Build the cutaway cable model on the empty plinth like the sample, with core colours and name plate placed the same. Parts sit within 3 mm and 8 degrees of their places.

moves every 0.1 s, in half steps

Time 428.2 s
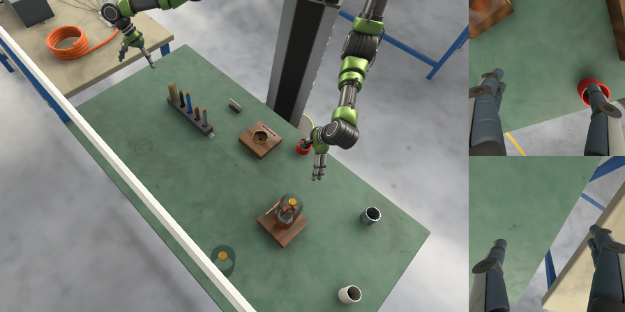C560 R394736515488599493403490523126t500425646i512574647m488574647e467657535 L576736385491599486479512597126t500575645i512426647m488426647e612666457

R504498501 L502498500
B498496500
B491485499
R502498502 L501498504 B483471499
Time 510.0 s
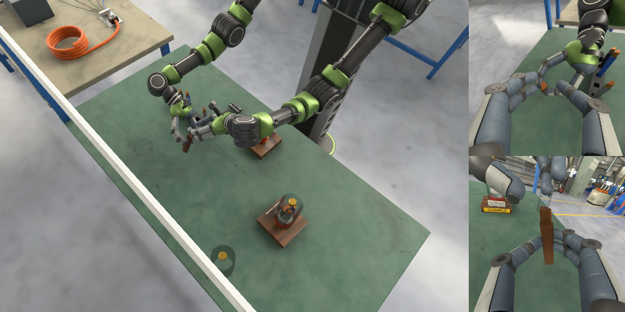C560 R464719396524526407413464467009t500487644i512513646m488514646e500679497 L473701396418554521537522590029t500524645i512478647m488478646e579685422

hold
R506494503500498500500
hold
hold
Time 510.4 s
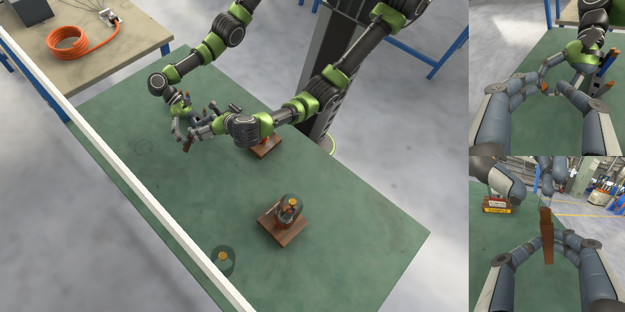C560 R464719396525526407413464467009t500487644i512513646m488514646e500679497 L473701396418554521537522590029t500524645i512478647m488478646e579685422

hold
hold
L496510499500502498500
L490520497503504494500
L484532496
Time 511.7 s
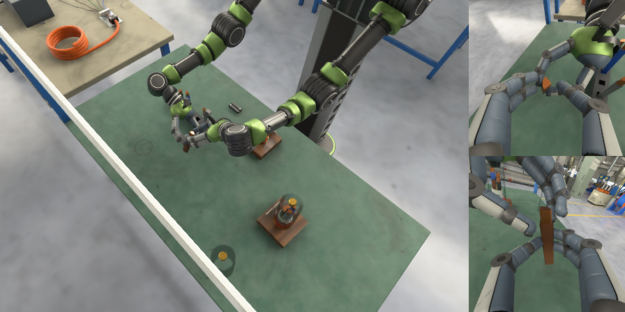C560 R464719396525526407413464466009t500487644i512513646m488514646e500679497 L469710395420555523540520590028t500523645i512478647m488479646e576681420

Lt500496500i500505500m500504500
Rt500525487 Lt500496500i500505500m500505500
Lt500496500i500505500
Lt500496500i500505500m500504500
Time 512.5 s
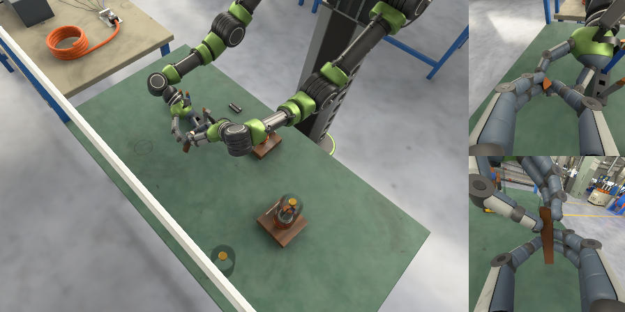C560 R464719396525526407413464466009t500487644i512513646m488514646e500679497 L469710395420555523540520590010t500514646i512489647m488486647e576680420

Lt500495498i500505498m500505498
Lt500484492i500514493m500515494
Lt500481490i500515492m500517493
Lt500480490i500517492m500517493
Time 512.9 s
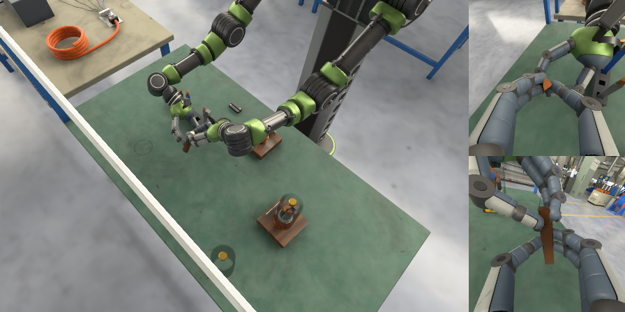C560 R464719396525526407413464467009t500487644i512512646m488514646e500679497 L469710395420556523539520590005t500512644i512491646m488488646e576680420

Lt500479489i500517491m500519492
Rt500524488i500479490 Li500518491
Lt500478488m500519491
Li500519490m500520491
hold
Lt500477487i500520489m500521490
hold
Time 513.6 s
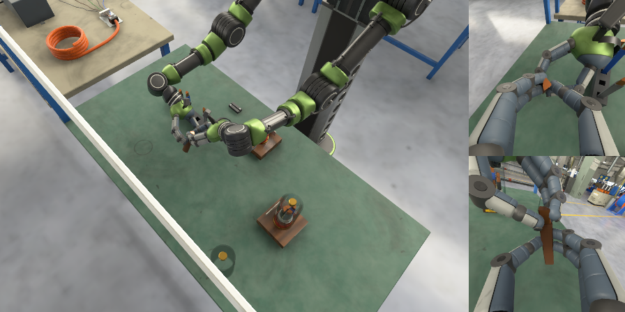C560 R464719396525526407413464467009t500487644i512512646m488514646e500679497 L469710395420556523539520590005t500511644i512492646m488488646e576680420

Lt500476487i500521489m500522490
Rt500524488m500477489 L504496503t500476486m500522489
Lt500475486i500522488m500523489
hold
R504498503 Lt500474485m500524488
Li500523487
Lt500473484m500525488
Li500524486m500525487
Rt500512495i500490496m500488495 Lm500526487
Rt500501500i500499500m500499500
Rt500499500i500501500m500501500
Rt500498500i500503500m500503500
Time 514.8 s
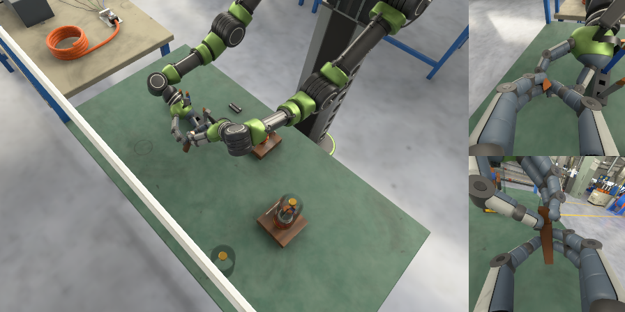C560 R464719396525526407413464467013t500484645i512514646m488515646e500679497 L469710395420556523539520590004t500511644i512492646m488488646e576681420

Rt500497500i500504500m500504500
Rt500493500i500508500m500507500
Rt500492500i500508500
hold
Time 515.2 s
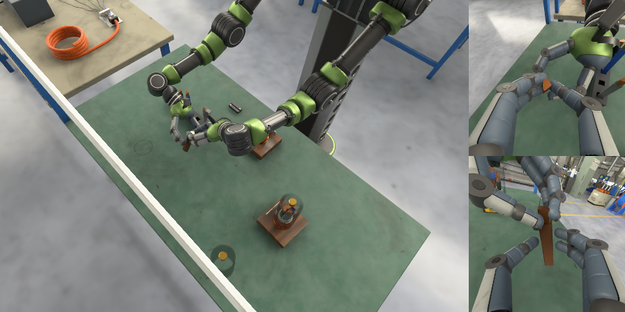C560 R464719396525526407413464467027t500477645i512521646m488521646e500679497 L469709395420556523540520590004t500511644i512492646m488488646e576681420

Rt500497501m500503501
Ri500501501
R502494512 L508496503500498500500
R498490530 L517496507500494500500
R490482553500502500500t500501500m500499500 L534492513502486498500
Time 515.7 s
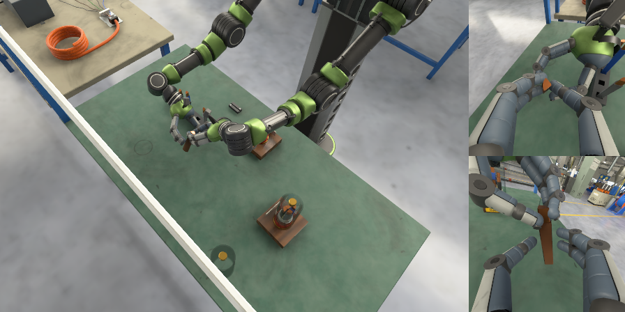C560 R464719397525526407413464466031t500475646i512523647m488523647e500680498 L469709395420556522539520590004t500511644i512492646m488488646e576682421

R485476573 L552484520504478499500
R490472592499506496500 L569476528506470499500
R505470604496512489500 L582468534506462499500
R526472611494518483500 L587462537509456497500
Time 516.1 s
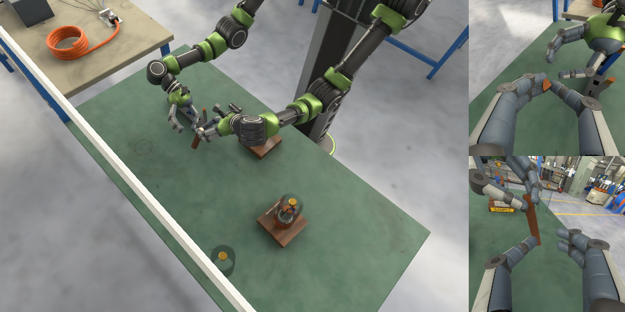C560 R462715409523526406411466469030t500476646i512523647m488523647e504689507 L478707398418556512526518595004t500511644i512492646m488488646e586693427

R550476615493522479500 L589458538509452497500
R572482614494526475500 L584458537510450498500
R591488611494530473500 L580460536510450498500
R606492607496530471500 L574464533510450499500
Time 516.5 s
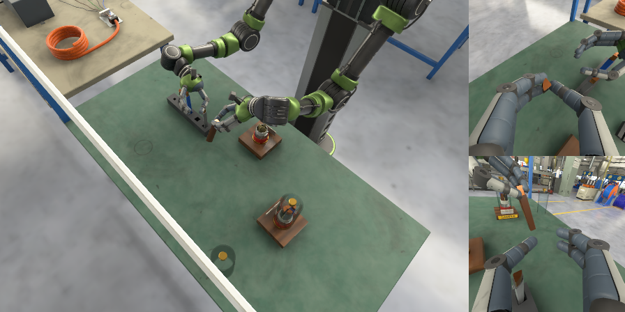C560 R470712427513521403404476483029t500476646i512523647m488523647e520705522 L491701404419558493500512599004t500511644i512492646m488488646e598704438

R614496602498530471500 L568466530510450498500
R619498598500526474500 L565468528510450498500
R619498595504524476500 L563470527510450498500
R620500591505520481500 L561472527509450497500
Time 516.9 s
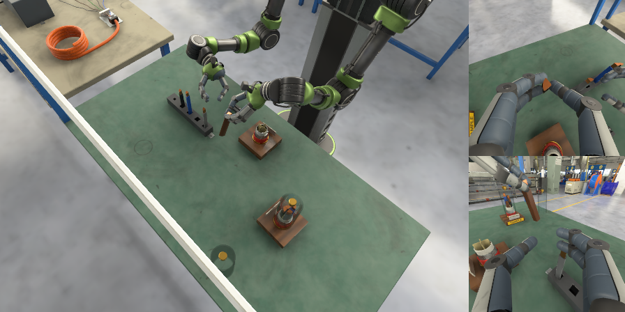C560 R487712442500520402401490498029t500476646i512523647m488523647e544714538 L502696407424560475474507596004t500511644i512492646m488488646e607710446

R620500591508518485500 L559472527509450497500
R618502590508514487500 L557474525509450497500
R614504592508512489500 L555476524509448497500
R601506584507508493500 L555478524509448497500
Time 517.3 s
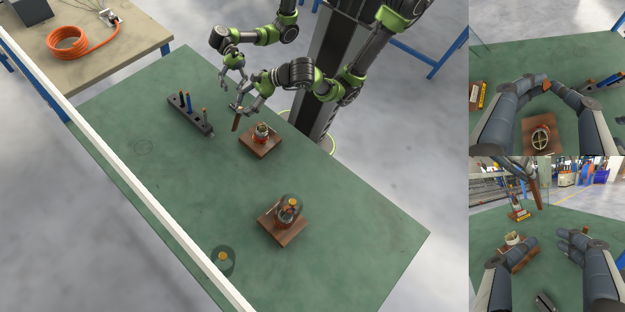C560 R505713456493525403400498507029t500476646i512523647m488523647e568715550 L511693411435563458449504586004t500511644i512492646m488488646e613712453

R581506569505506495500 L553480524510448498500
R555506549 L553482524510450499500
R532504529502502498500 L553486524510450498500
L553488524509450497500
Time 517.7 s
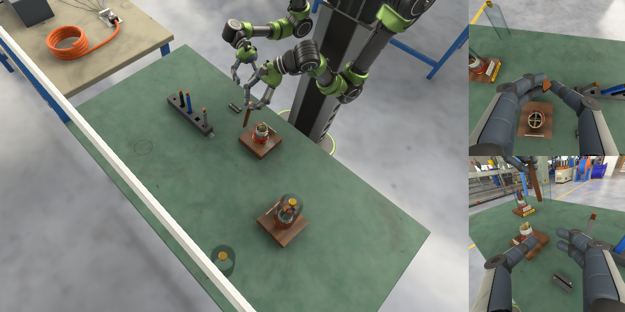C560 R516714466491527404400500510029t500476646i512523647m488523647e581712555 L519690414449567446427500569004t500511644i512492646m488488646e616713457

L553490524509450497500
L553494524509448497500
L555498524509448497500
L555506524509448497500
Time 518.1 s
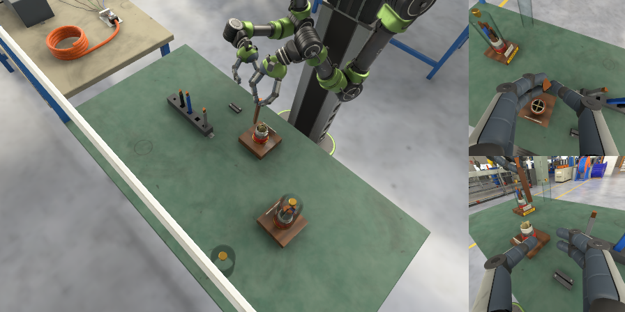C560 R516714466490528404400500510029t500476646i512523647m488523647e582711556 L527690417466570437411499546004t500511644i512492646m488488646e618714460

L557516523509450497500
L555532522509450497500t500473485i500524486m500526486
L552548520509452495500
L542560516509456497500
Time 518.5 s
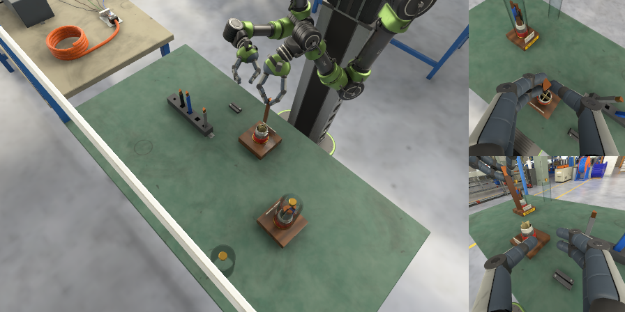C560 R516714466490528404400500510029t500476646i512523647m488523647e582711555 L536694421485574434402499521004t500511644i512492646m488488646e621714463

L530564513507464497500
L519556509504474499500
L511542506502484498500
L506528503
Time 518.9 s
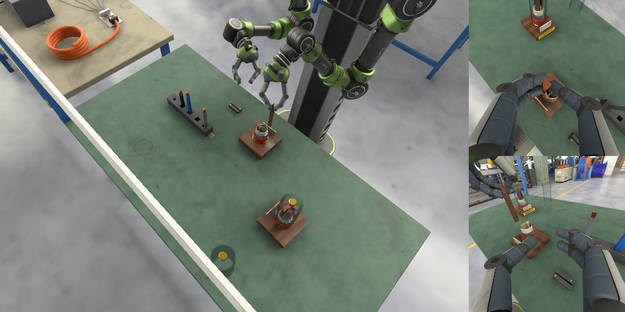C560 R516714466490528404400500510029t500476646i512523647m488523647e582711555 L540702422496576435400500505004t500511644i512492646m488488646e626715464

L504518503502494500500
hold
L502504502500498500500
hold
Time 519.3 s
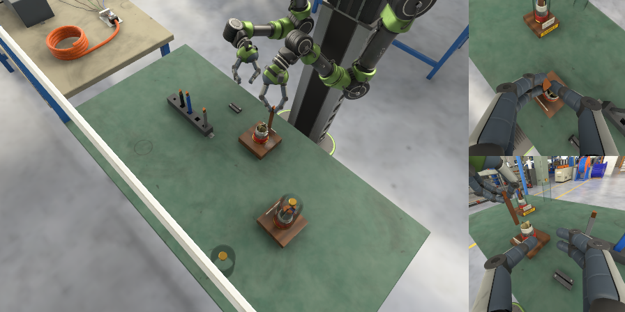C560 R516714466490528404400500510029t500476646i512523647m488523647e582711555 L540706422499577436400500502004t500511644i512492646m488488646e627715464

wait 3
L502498500
R502500500
hold
hold
L494502499504498503500
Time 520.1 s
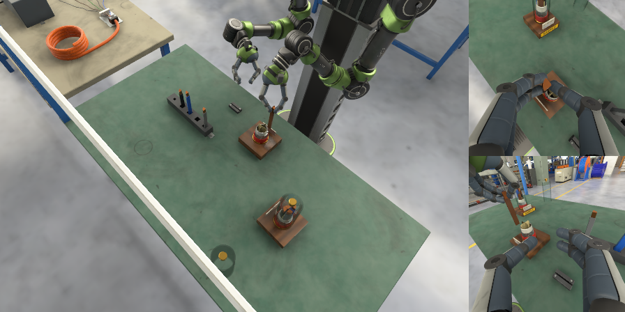C560 R516714466490528404400500510029t500476646i512523647m488523647e582711555 L540706422499576436400500502004t500511644i512492646m488488646e627715464

L486504498506494503500
L478506497508494503500
L476506498506494503500
L480510499
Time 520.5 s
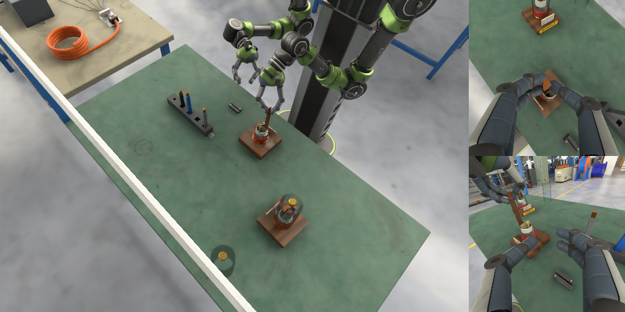C560 R516714466490528404400500510029t500476646i512523647m488523647e582711555 L537707422500579438400499499004t500511644i512492646m488488646e624715464

L488512500502498502500
L496516501t500474485m500527485
L502516502
L504514503
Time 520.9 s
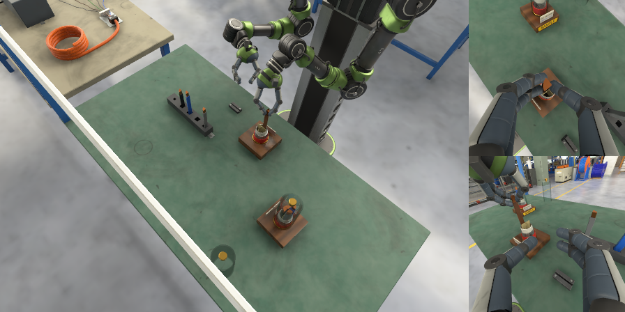C560 R516714466490528404400500510029t500476646i512523647m488523647e582711556 L536710422500579439400498498004t500511644i512492646m488488646e624715464

hold
hold
hold
hold
L502510500
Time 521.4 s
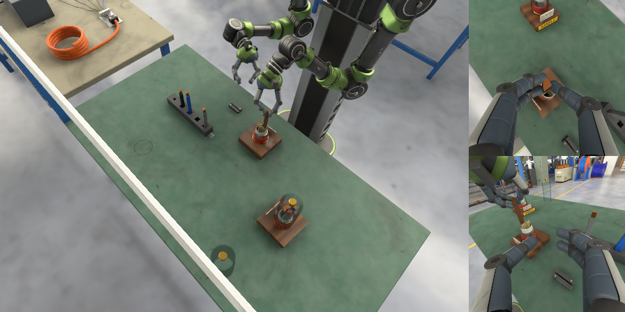C560 R516714466490528404400500510029t500476646i512523647m488523647e582711555 L536711422500579439400498498004t500511644i512492646m488488646e625715464

L504526501
L504544501
L504556501
L504562501
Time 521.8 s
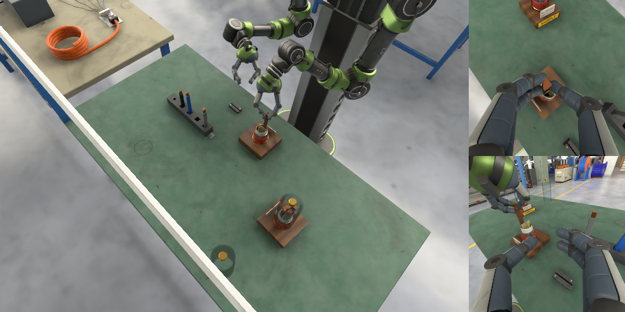C560 R516714466490528404400500510029t500476646i512523647m488523647e582711555 L536716421500579439400498498004t500511644i512492646m488488646e628715464

L504564503
L502558502
L502546502
L502528502
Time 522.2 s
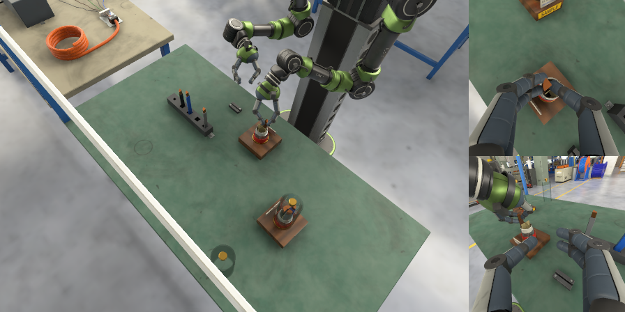C560 R516714466490528404400500510029t500476646i512523647m488523647e582711555 L536726421500579439400498498004t500511644i512492646m488488646e633715465

L502514500
hold
L502500500
hold
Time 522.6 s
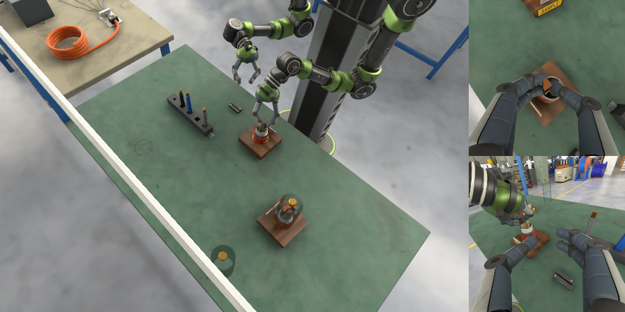C560 R516714466490528404400500510029t500476646i512523647m488523647e582711555 L536728421500579439400498498004t500511644i512492646m488488646e634715465

hold
Lt500486494i500513494m500515494
Lt500501500i500501500m500501500
Lt500501500i500499500m500499500
Lt500502500i500497500m500497500
Lt500502499i500496499m500496499
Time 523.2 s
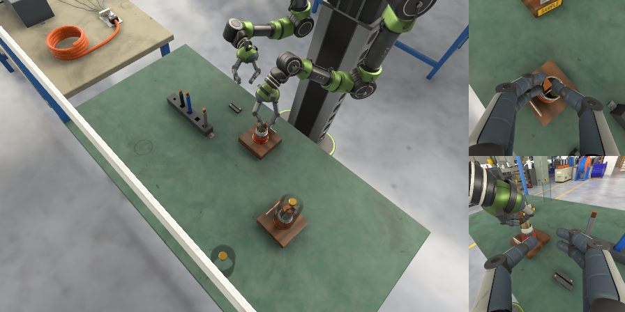C560 R516714466490528404400500510029t500476646i512523647m488523647e582711555 L536728421499579439400498498009t500514644i512490646m488486646e634715465

Lt500506500i500490500m500494500
Lt500508501m500494500
Lt500505502
hold
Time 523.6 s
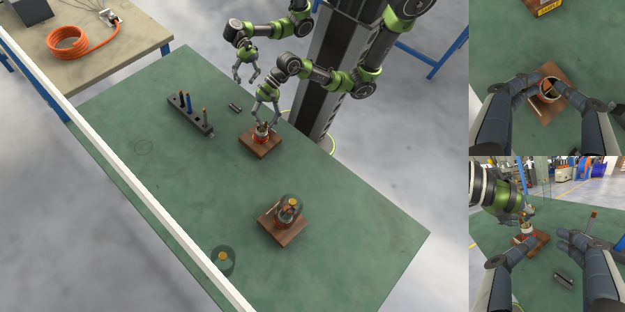C560 R516714466490528404400500510029t500476646i512523647m488523647e582711555 L536727421499579439400498498022t500520645i512482646m488481646e634715465

hold
L502490502
L501470506t500501500
L501446508t500503500i500497500m500498500
L501424510
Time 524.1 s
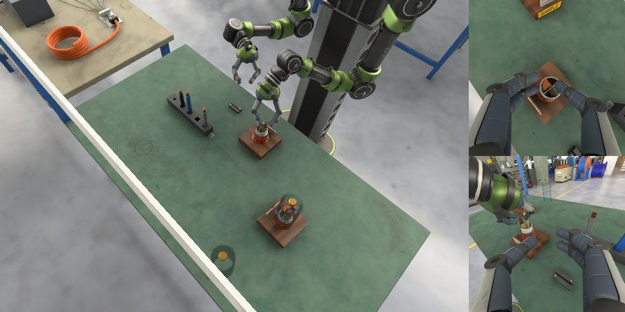C560 R516714466490528404400500510029t500476646i512523647m488523647e582711555 L536724422499579439400498498026t500522646i512480646m488479646e633715465

L503416509i500498500
L501416504
L502434500
L502458500
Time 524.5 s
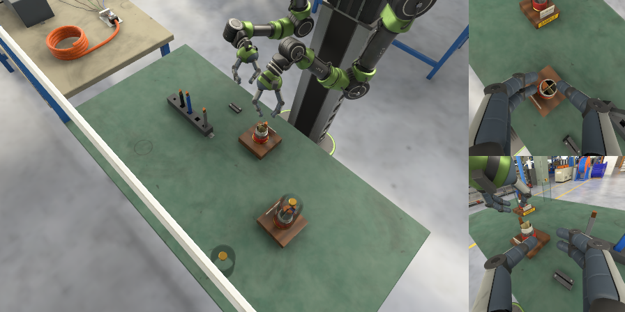C560 R516714466490528404400500510029t500476646i512523647m488523647e582711555 L536712423499579439400498498029t500524646i512478646m488478646e626715464

hold
hold
hold
hold
hold
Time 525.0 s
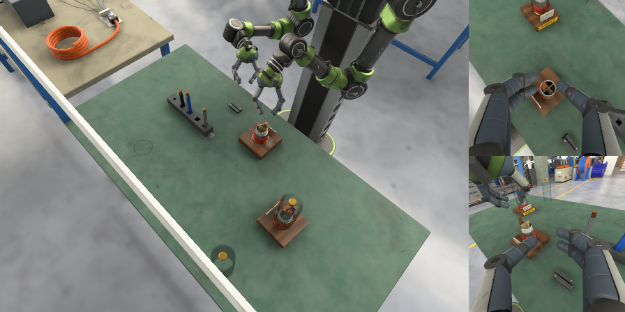C560 R516714466490528404400500510029t500476646i512523647m488523647e582711555 L536709423499579439400498498029t500524646i512478646m488477646e625715464

R502492500e500492500 L502494500e500492500
R502482500e500482500 L502482500e500482500
R502468500e500468500 L502468500e500468500
R502452500e500456500 L502452500e498456500
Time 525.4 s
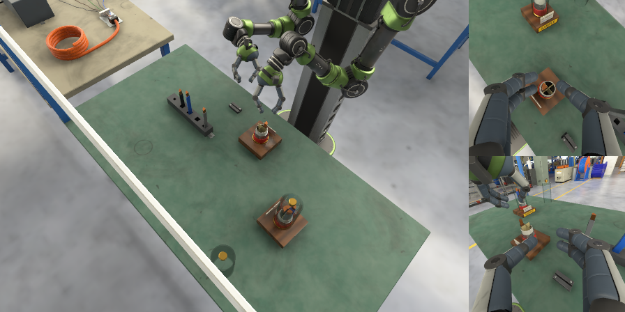C560 R516711466490528404400500510029t500476646i512523647m488523647e582709556 L536707423500579439400498498029t500524646i512478646m488477646e624713464

R502438502e498448500 L502438500e494448499
R502432502e498444498 L502432500e492442499
R502434502e498442500 L502434502e496442499
R502438500e500442500 L504438503e498442500
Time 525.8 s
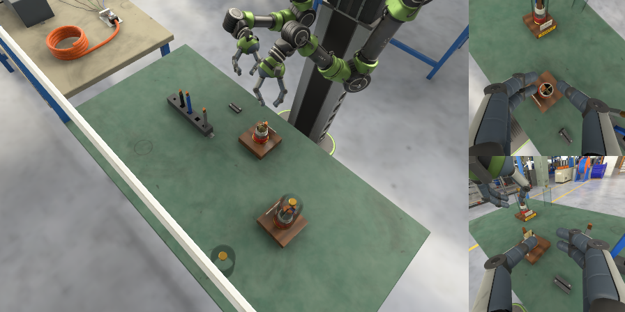C560 R516701466491528404400500510029t500476646i512523647m488523647e582701555 L536696423499579439400498498029t500524646i512478646m488477646e624704464

R502440500e500442500 L504440503e500442500
R502440500e500442500 L504440501e500442500
R502440500e500442500 L502440500e500442500
R502442500e500442500 L502444500e500442500
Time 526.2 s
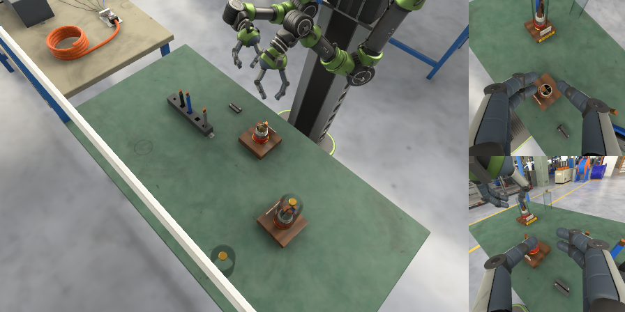C560 R516692466490528404400500510029t500476646i512523647m488523647e582692555 L536687423499579439400498498029t500524646i512478646m488477646e623695464

R502442500e500442500 L502444500e500442500
R502442502e500442500 L502444502e500442500
R502442502e502442500 L502442502e500442500
R502440502e500442500 L504440503e500442500
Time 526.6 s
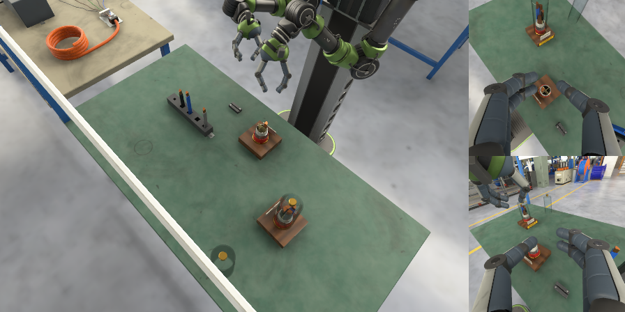C560 R516683466490528404400500510029t500476646i512523647m488523647e582683555 L536679423500579439400498498029t500524646i512478646m488477646e624686464

R504442501e500442500 L504440501e500442500
R504442501e500442500 L504440501e500442500
R504442501e500442500 L502442500e500442500
R502444500e502442500 L502446500e502442500
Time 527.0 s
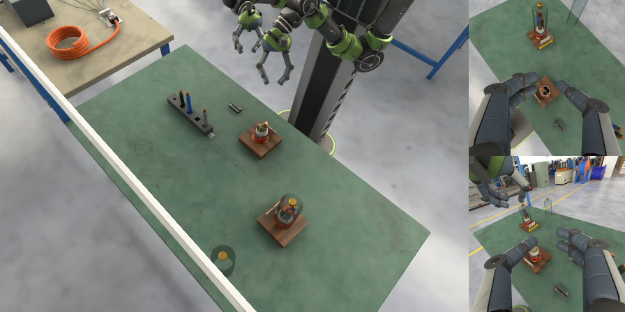C560 R516674466491528404400500510029t500476646i512523647m488523647e582674555 L536669423499579439400498498029t500524646i512478646m488477646e624678464

R502452502e502442500 L502454500e508442501
R502466502e502454500 L502466500e508454501
hold
hold
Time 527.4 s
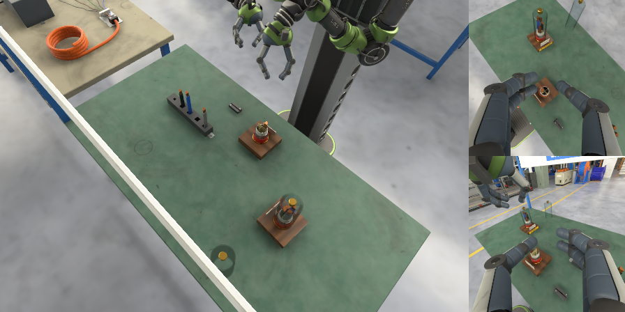C560 R516669466491528404400500510029t500476646i512523647m488523647e582666555 L536665423500579439400498498029t500524646i512478646m488477646e625670464

hold
hold
R484510500502500498500
R464524497506502499500
R434548494510502498500 L504498503
